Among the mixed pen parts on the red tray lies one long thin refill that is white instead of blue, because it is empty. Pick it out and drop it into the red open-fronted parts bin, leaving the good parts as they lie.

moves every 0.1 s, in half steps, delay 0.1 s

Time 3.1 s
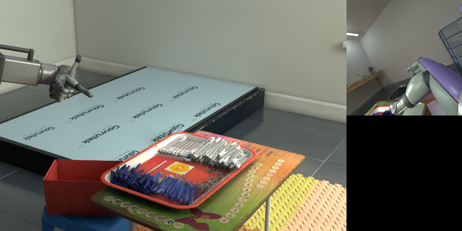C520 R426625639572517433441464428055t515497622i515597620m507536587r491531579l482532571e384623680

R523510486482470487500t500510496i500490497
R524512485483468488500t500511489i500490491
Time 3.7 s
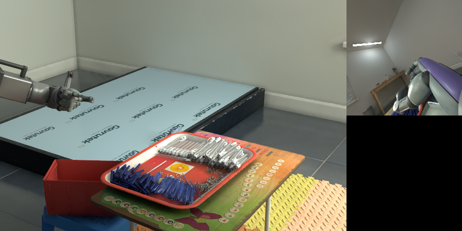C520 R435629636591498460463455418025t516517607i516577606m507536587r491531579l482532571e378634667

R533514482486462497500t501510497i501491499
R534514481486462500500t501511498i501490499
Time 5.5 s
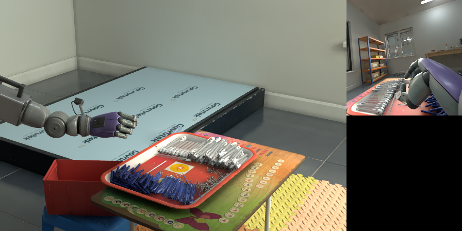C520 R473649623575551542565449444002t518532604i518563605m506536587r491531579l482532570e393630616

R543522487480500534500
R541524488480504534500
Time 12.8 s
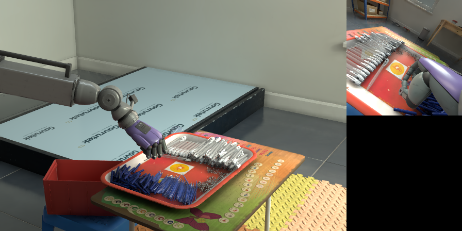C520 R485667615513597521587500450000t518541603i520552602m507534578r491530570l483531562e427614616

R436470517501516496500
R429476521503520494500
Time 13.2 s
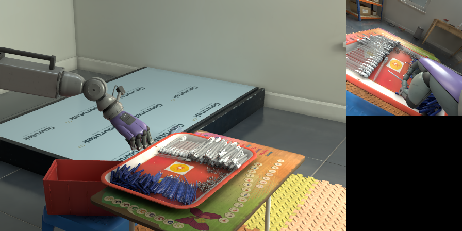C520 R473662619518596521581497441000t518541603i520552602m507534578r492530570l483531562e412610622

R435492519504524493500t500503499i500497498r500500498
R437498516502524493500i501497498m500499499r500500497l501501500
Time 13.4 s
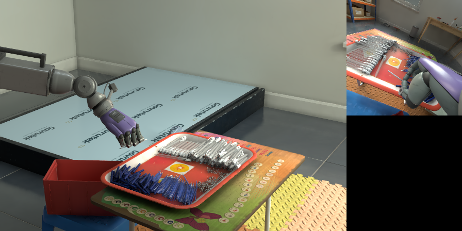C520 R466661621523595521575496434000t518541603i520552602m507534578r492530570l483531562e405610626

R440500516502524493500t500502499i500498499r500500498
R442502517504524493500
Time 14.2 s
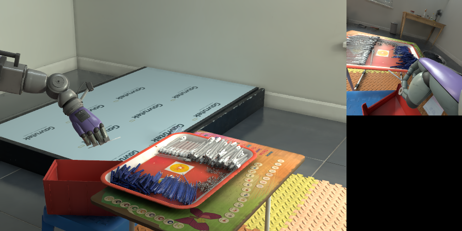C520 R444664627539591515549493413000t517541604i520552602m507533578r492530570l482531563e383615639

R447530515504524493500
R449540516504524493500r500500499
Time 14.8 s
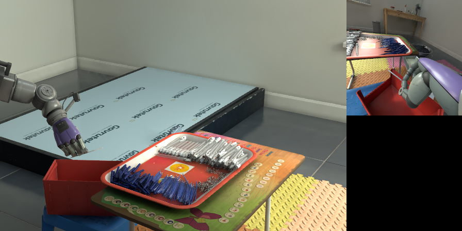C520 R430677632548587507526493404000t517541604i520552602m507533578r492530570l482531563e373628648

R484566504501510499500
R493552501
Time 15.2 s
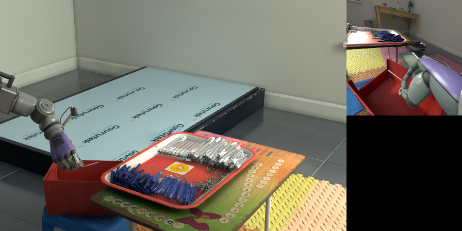C520 R427689632550586505520494402000t517541604i520552602m507533578r492530570l482531563e373637649

R499516499
hold
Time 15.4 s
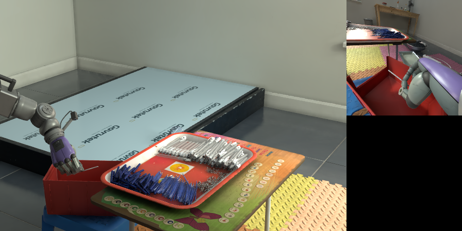C520 R427691632550587505520494402000t517541604i520552602m507533578r492530570l482531563e373639649

R500500500
hold
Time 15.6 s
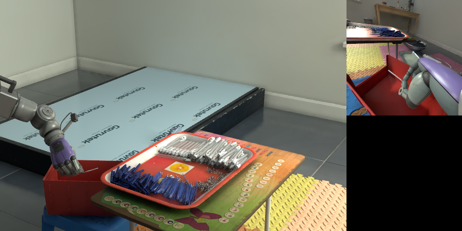C520 R427692632550587505520494402000t517541604i520552602m507533578r492530570l482531563e373639649

hold
R500496500t501500500i500501500m500501501r500500501l501500501
R500492500t499492503i498511502m500501503r500501503l501500503
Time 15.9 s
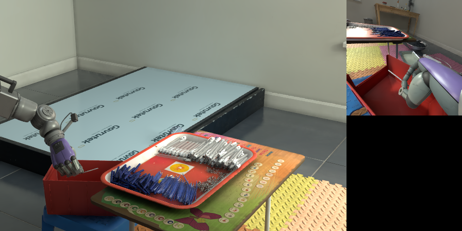C520 R427692632550587505520494402000t517540604i520552602m507533578r492530570l482531563e373639649

R500490500t498481504i497522503m500502507l501500505
R499490499t498481502i497524502m499502507r500501503
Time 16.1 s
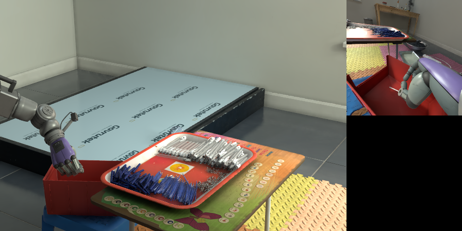C520 R427691632550587505520494402000t517533606i518563604m507534581r492530573l482531565e373638649

R499486499t499485501r500501503
R499476499t500492500m500501503r500501503l500501502
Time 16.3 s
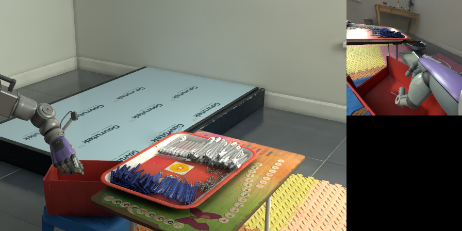C520 R427690632550587505520494402020t516521607i517577605m506535585r492531575l482530567e373638649

R500458500t500496500l500501502
R500442500m500501501r499500502l500501502
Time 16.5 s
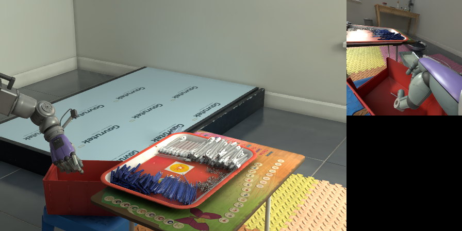C520 R427686632550587505520494402025t516518607i516579605m506536586r492532577l482531569e373635649

R500432500l500501502
R499432499
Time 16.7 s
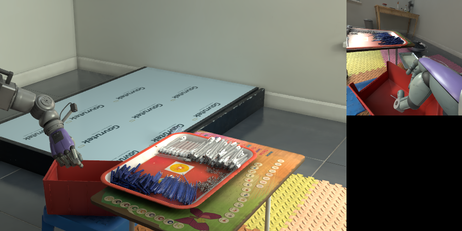C520 R427680633550587505520494402025t516517607i516579605m506536587r491531578l482532569e372629649

R499448499
R500464500
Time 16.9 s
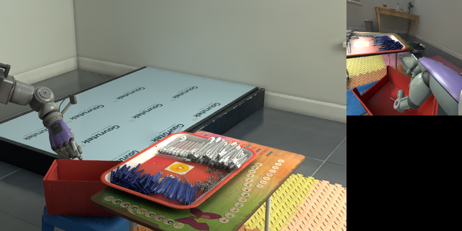C520 R427674632549587505520494402025t516517607i516579605m506536587r491531578l482532570e372624649

R500482500
hold
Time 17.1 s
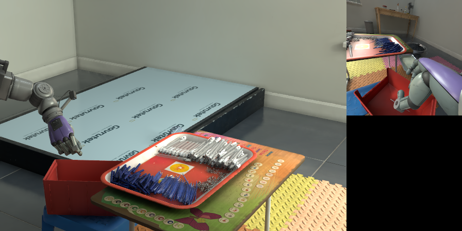C520 R427672632549587505520494402025t516517607i516579605m506536587r491531579l482532570e372622649

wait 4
R501500499
hold
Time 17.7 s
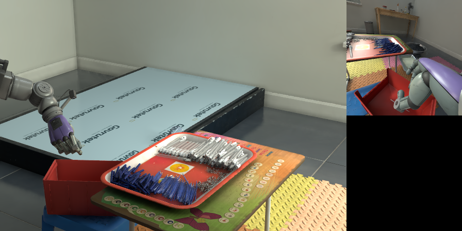C520 R427672632550587505520494402025t516517607i516579605m506536587r491531579l482532570e372623649

hold
hold
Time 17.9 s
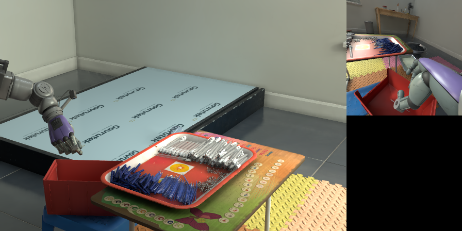C520 R428672632550587505520494402025t516517607i516579605m506536587r491531579l482532570e372623649

hold
hold
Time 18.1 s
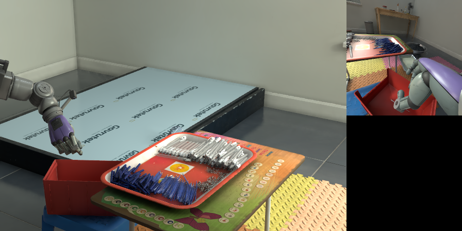C520 R428672632550587505520494402025t516517607i516579605m506536587r491531579l482532570e372623649

hold
hold
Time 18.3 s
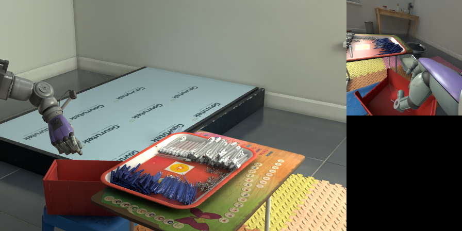C520 R428672632550587505520494402025t516517607i516579605m506536587r491531579l482532570e372623649

hold
hold
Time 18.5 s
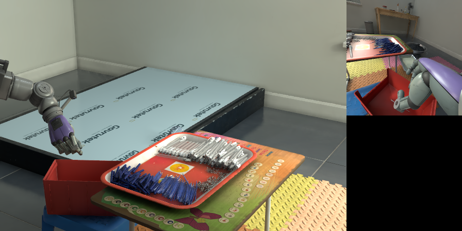C520 R428672632550587505520494402025t516517607i516579605m506536587r491531579l482532570e372623649

done
